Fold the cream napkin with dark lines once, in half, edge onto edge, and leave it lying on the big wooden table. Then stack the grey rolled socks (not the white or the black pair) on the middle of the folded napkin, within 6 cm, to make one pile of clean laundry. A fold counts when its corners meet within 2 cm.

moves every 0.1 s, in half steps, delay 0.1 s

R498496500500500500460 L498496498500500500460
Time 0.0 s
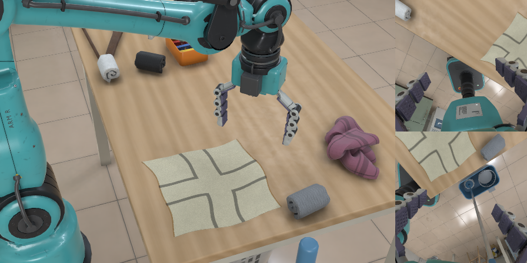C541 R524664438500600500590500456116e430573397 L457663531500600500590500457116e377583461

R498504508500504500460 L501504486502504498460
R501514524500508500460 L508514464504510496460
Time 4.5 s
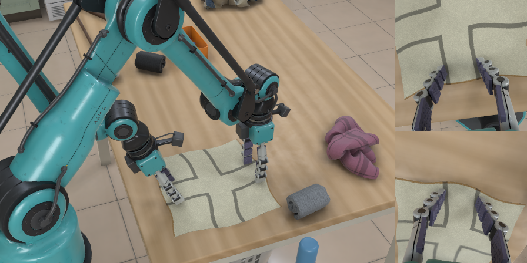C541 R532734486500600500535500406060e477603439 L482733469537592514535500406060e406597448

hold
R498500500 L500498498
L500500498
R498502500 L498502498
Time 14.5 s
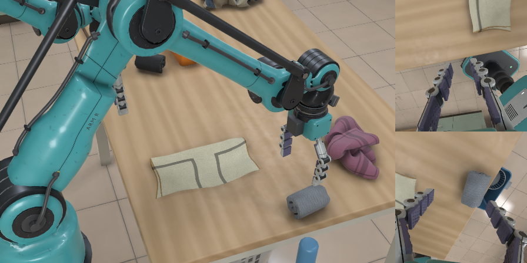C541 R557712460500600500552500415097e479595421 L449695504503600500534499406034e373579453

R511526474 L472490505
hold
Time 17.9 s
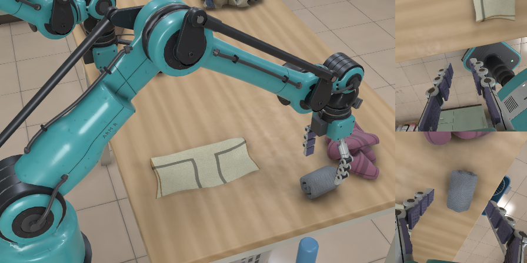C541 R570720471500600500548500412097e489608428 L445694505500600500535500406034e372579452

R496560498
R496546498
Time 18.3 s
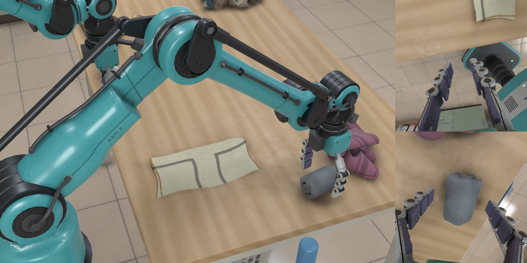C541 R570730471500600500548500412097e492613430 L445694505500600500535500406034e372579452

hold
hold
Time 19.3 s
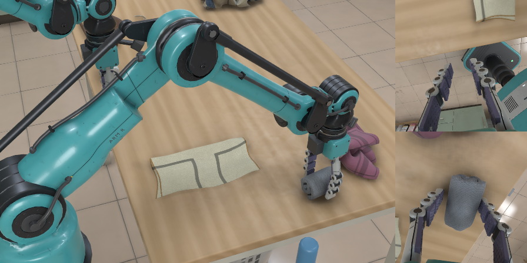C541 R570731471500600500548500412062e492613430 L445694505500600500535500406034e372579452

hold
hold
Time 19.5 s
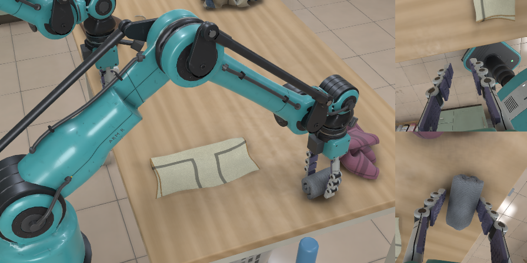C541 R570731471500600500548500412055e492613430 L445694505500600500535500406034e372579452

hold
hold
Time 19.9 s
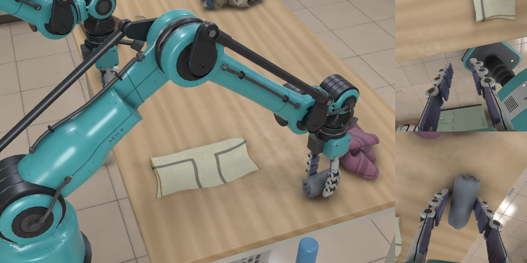C541 R570731471500600500548500412046e492613430 L445694505500600500535500406034e372579452

R496482500
R492462502
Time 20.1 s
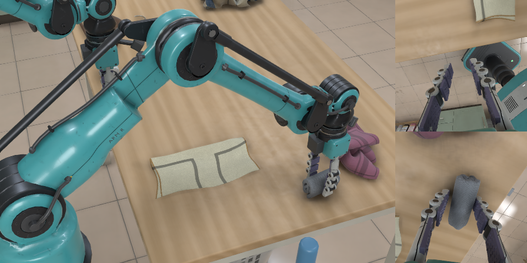C541 R570730471500600500548500412046e492613430 L445694505500600500535500406034e372579452

R478436505500500500492
R460420510
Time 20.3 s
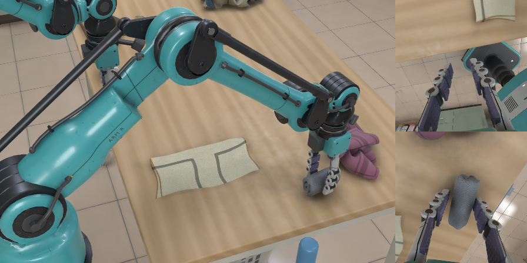C541 R569727471500600500548500412045e491610429 L446694505500600500535500406034e372579452

R433412519
R411416526500500500504
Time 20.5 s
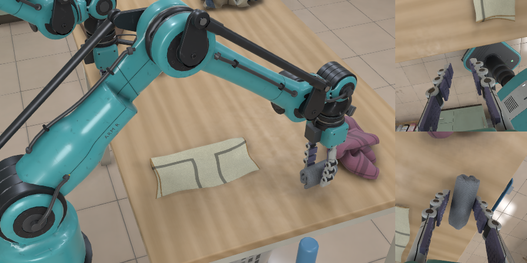C541 R565720472500600500548500412044e486605428 L445694505500600500535500406034e372579452

R388426533
R372442538
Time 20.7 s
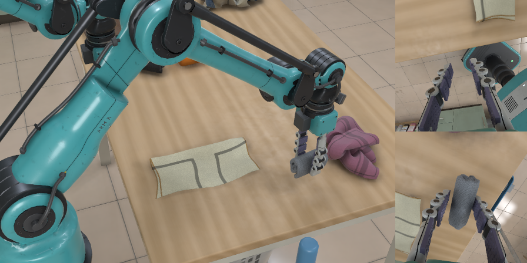C541 R557713475500600500548500412044e480599428 L445694505500600500535500406034e372579452

R362460542
R358474542
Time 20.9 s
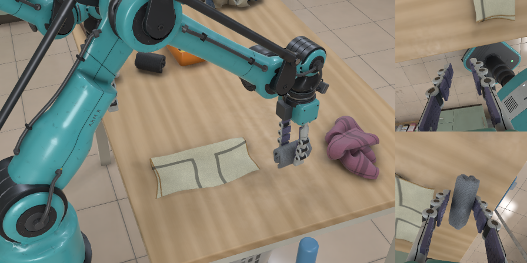C541 R546710478500600500548500412044e473593428 L445694505500600500535500406034e372579452

R356490542
R356506542
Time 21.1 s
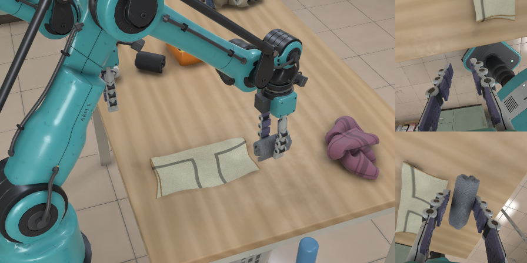C541 R535709482501600500548500412044e467590428 L445694505500600500535500406034e372579452

R358524542
R364540542
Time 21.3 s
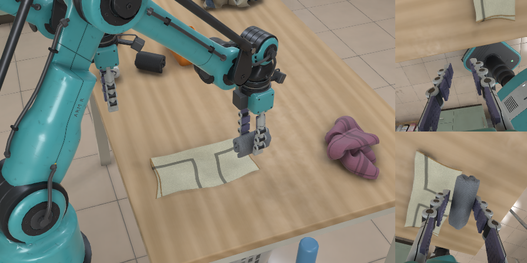C541 R523710485501600500548500412044e462588429 L445694505500600500535500406034e372579452

R380556537
R399568529
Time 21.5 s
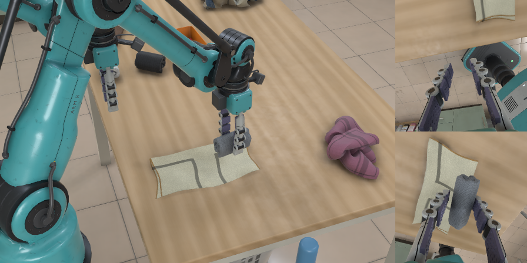C541 R513715488501600500548500412044e460588431 L445694505500600500535500406034e372579452

R427574521
R449572514
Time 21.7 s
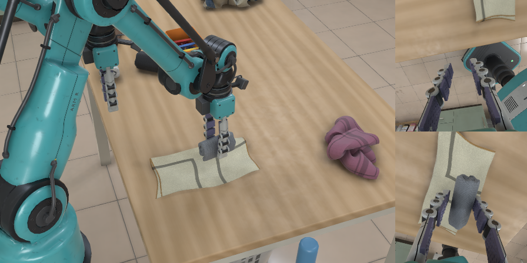C541 R506721491500600500548500412044e459589435 L445694505500600500535500406034e372579452

R472560509
R484544503500500500500
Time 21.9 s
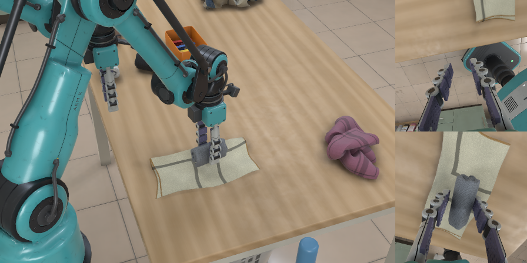C541 R503727491500600500548500412044e461592438 L445694505500600500535500406034e372579452

R492524502
R496510500
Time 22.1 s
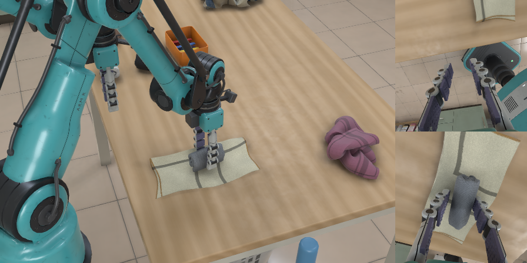C541 R502730492500600500548500412044e462594440 L445694505500600500535500406034e372579452

hold
hold
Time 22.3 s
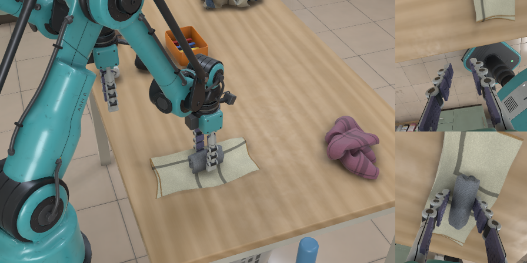C541 R502730492500600500548500412044e462594441 L445694505500600500535500406034e372579452

hold
R498496498500500500540
R498496498500500500540
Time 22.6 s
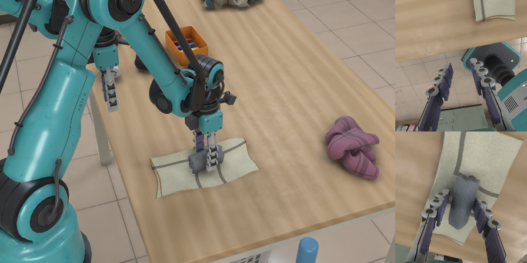C541 R502730492500600500548500412044e462594441 L445694505500600500535500406034e372579452

R498496498500500500540
hold
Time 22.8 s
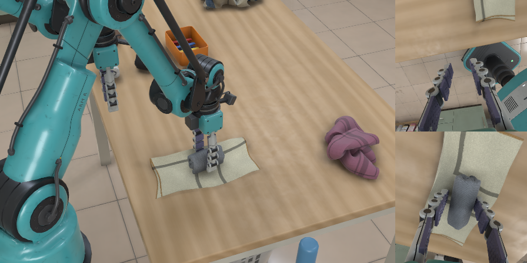C541 R502730492500600500548500412069e462594441 L445694505500600500535500406034e372579452

R498496500
hold
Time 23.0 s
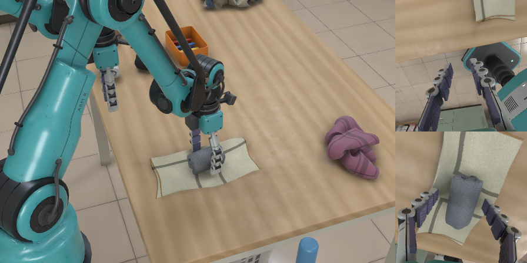C541 R502730492500600500548500412085e462594441 L445694505500600500535500406034e372579452

hold
R498494500
hold
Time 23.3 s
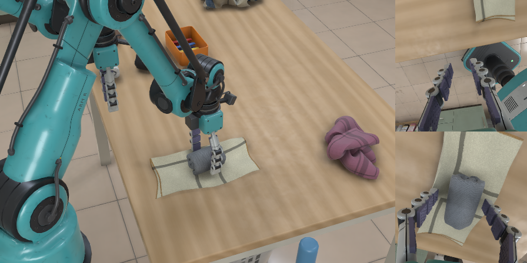C541 R502730492500600500548500412085e462594441 L445694505500600500535500406034e372579452

R498490500
R498486498
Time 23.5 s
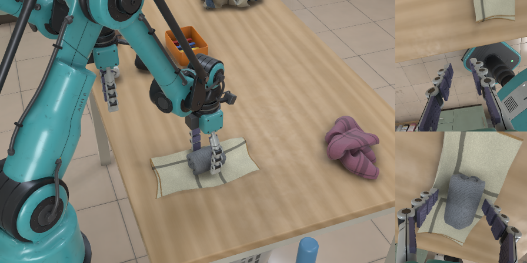C541 R502730492500600500548500412085e462594440 L445694505500600500535500406034e372579452

R498470498
R498454498
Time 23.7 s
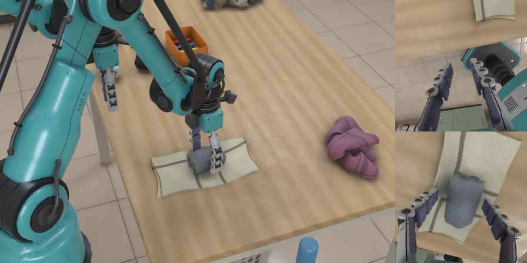C541 R502729492500600500548500412085e461593440 L445694505500600500535500406034e372579452

R498422500
R496396500
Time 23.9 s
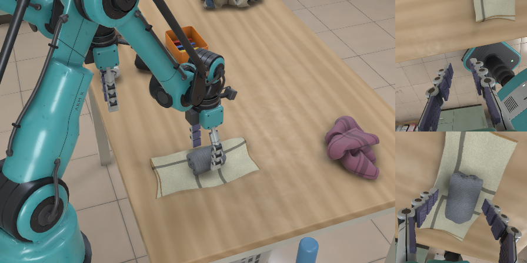C541 R502724492500600500548500412085e459591437 L445694505500600500535500406034e372579452

R496374500
R496366498
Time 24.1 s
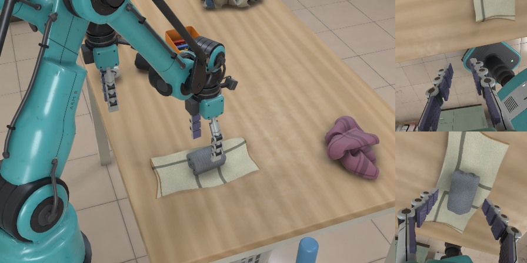C541 R502714492500600500548500412085e455586432 L445694505500600500535500406034e372579452

R498376498
R498396498
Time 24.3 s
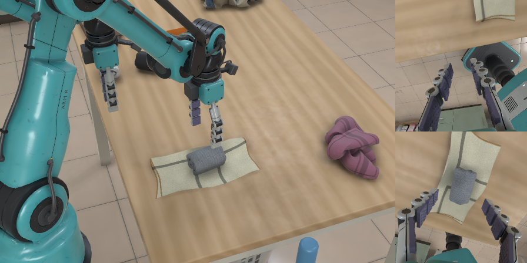C541 R502704492500600500548500412085e451582426 L445694505500600500535500406034e372579452

R498430500
hold
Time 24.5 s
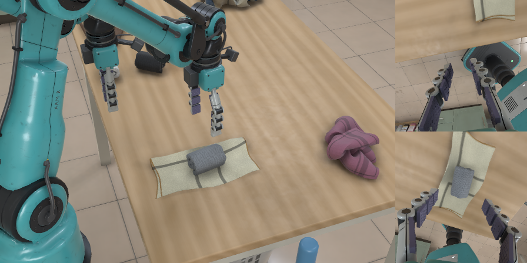C541 R502697492500600500548500412085e448580422 L445694505500600500535500406034e372579452

hold
hold
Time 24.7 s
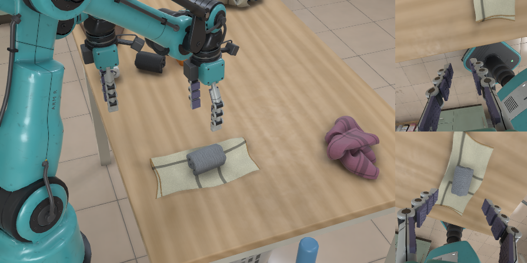C541 R502695492500600500548500412085e447580422 L445694505500600500535500406034e372579452

hold
hold
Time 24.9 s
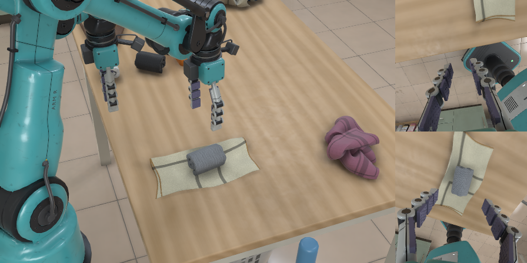C541 R502695492500600500548500412085e447580422 L445694505500600500535500406034e372579452

hold
hold
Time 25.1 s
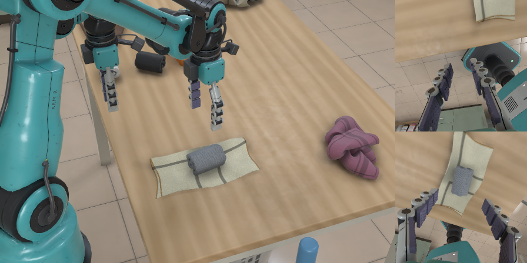C541 R502695492500600500548500412085e447580422 L445694505500600500535500406034e372579452

hold
hold
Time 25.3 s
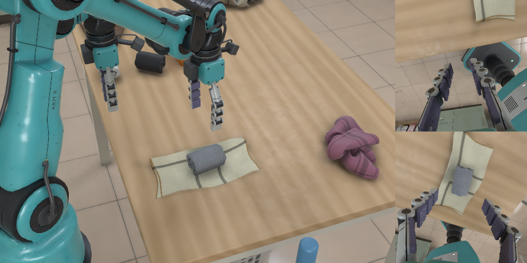C541 R502695492500600500548500412085e447580422 L445694505500600500535500406034e372579452

hold
